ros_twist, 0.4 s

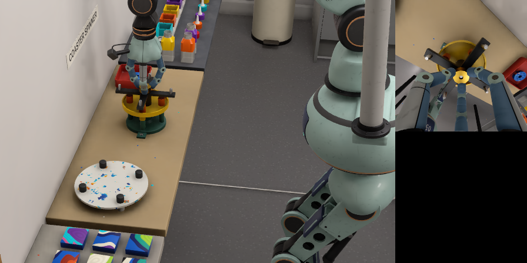R 503 118 922, 1 1 -100, 24 -97 0, 24, tips 0 -20 146, 18 11 147, -16 11 146. Base. Camera -41 1542 1840, 22 -79 -57, -96 -28 2

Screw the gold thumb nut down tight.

twist: {linear: {x: -0.002, y: 0.001, z: -0.001}, angular: {x: 0.01, y: 0.03, z: -2.07}}
gripper: {position: 0.010}
thumb: {thumb_x: 0.000, thumb_y: 0.000, thumb_z: 0.000}
index: {index_x: 0.000, index_y: 0.000, index_z: 0.000}
middle: {middle_x: -0.003, middle_y: -0.002, middle_z: 0.000}
cmd_vel: {linear: {x: 0.000, y: 0.000}, angular: {z: 0.000}}
